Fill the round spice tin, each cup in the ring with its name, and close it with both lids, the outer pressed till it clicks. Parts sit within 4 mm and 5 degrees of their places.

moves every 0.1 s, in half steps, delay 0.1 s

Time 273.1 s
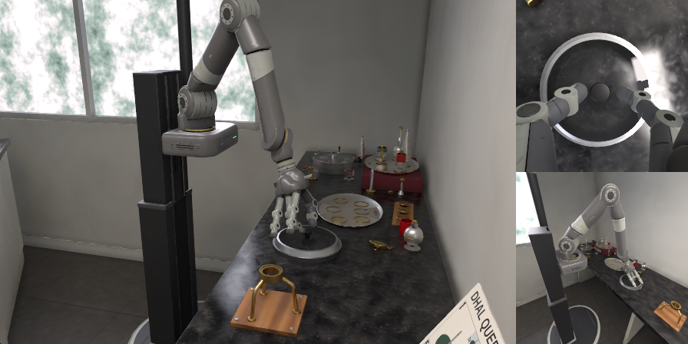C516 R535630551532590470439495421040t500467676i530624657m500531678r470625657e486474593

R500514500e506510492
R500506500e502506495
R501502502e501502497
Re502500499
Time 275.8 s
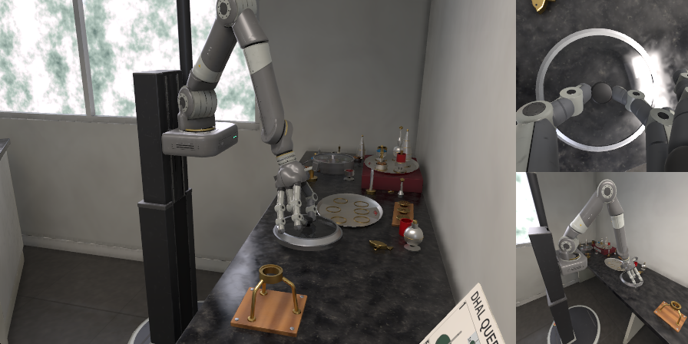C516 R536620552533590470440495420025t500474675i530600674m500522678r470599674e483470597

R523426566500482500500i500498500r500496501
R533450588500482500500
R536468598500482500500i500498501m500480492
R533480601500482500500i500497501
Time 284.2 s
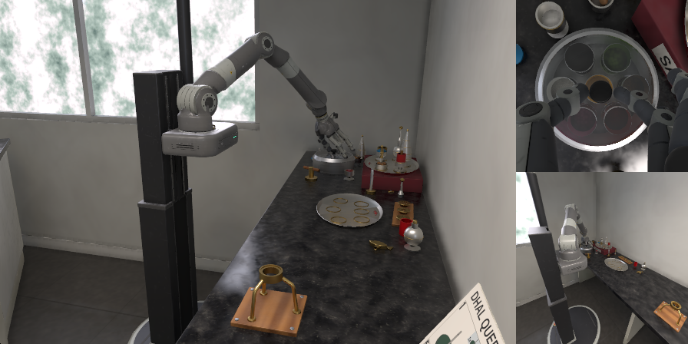C516 R592621763537589525563495423043t500465676i530601673m500531678r470600673e500498705

Ri500518488r500517489
R500498500i500513490r500511492
R500486500t500499500r500509493
R500472500i500504496
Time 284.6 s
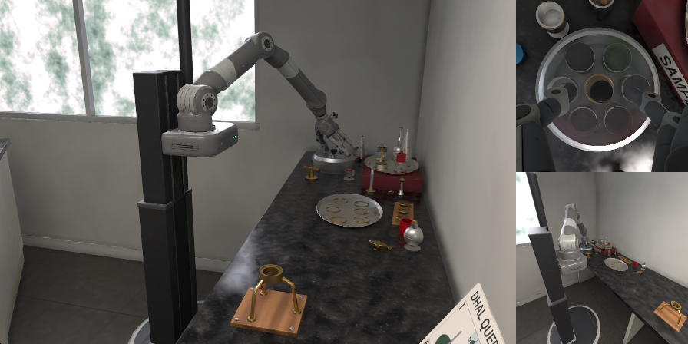C516 R592621763537589525563495423069t500453676i530621660m500545678r470621660e500497705

R500460500
R499448498r500501499
R494426496
R486408490
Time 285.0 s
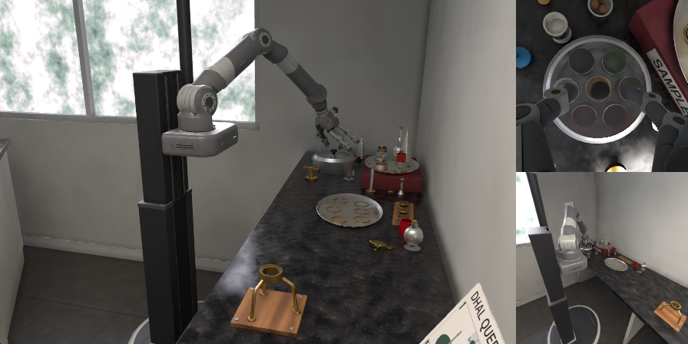C516 R592610763538589525563495423069t500453676i530624657m500545678r470624658e496491703

R468412475
R451432458
R443462452
R443488452
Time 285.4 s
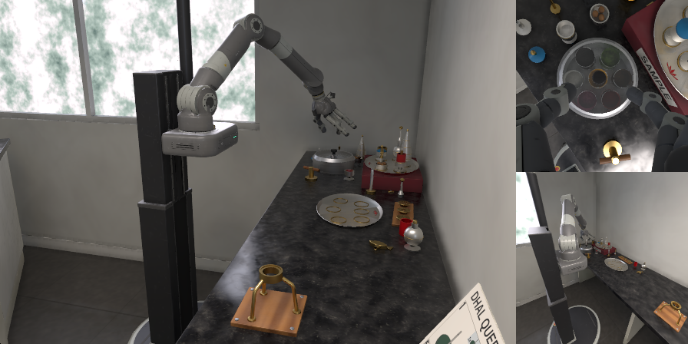C516 R584593757538589526563495423069t500453676i530624657m500545678r470624657e486476695

R455500463
R468502475
R483502487
hold
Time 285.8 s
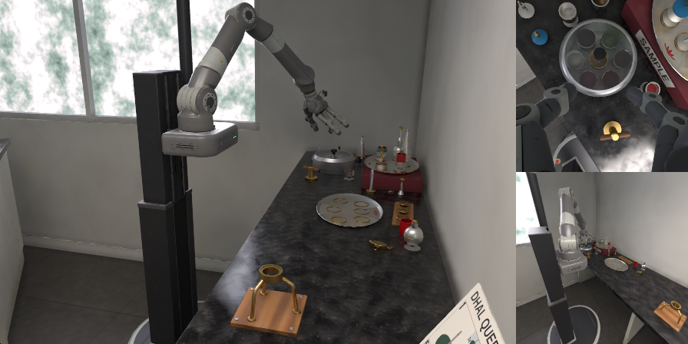C516 R575593749538589525563495423069t500453676i530624657m500545678r470624657e482471691

hold
hold
hold
hold
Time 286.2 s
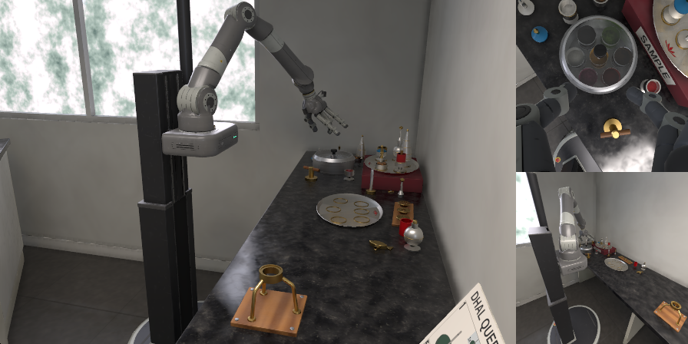C516 R575593749537589525563495423069t500453676i530624657m500545678r470624657e482471691

hold
hold
hold
hold
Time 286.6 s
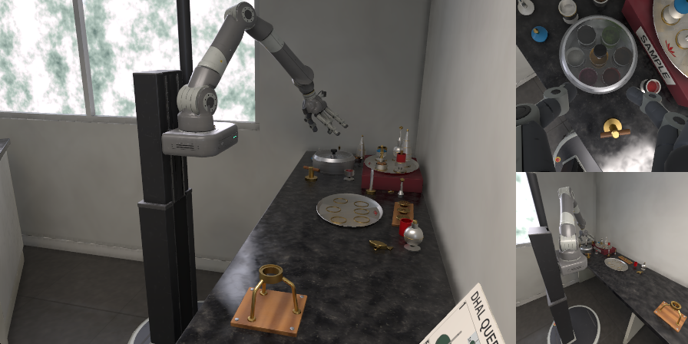C516 R575593749537589525563495423069t500453676i530624657m500545678r470624657e482471691

hold
hold
hold
hold
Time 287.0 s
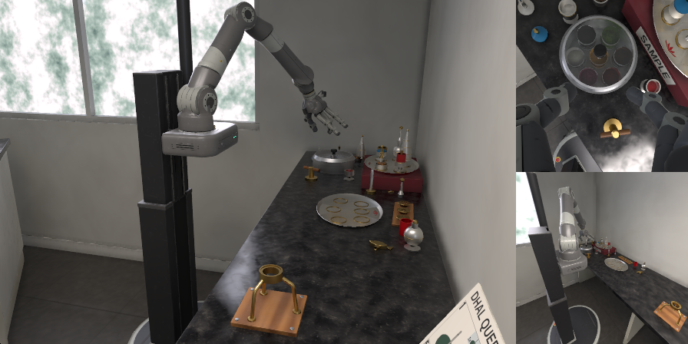C516 R575593749537589525563495423069t500453676i530624657m500545678r470624657e482471691

done
